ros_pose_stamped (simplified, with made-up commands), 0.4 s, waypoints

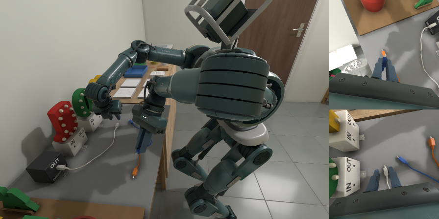R 507 -82 59, -11 -49 -87, -98 21 0, 27. L 400 189 97, 41 29 -87, 57 -82 0, 12. Base. Camera 390 592 481, -16 -84 -52, -98 21 -4
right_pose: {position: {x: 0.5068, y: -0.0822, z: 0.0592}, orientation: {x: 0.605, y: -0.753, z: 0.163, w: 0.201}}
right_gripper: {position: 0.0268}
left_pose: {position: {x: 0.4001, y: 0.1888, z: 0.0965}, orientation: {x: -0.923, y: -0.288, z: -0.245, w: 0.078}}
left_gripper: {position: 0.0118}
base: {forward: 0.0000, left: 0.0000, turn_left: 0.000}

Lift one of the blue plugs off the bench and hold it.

right_pose: {position: {x: 0.5071, y: -0.0821, z: 0.0541}, orientation: {x: 0.605, y: -0.753, z: 0.163, w: 0.202}}
left_pose: {position: {x: 0.4002, y: 0.1888, z: 0.0964}, orientation: {x: -0.923, y: -0.288, z: -0.245, w: 0.078}}
left_gripper: {position: 0.0000}
base: {forward: -0.0001, left: 0.0000, turn_left: 0.000}
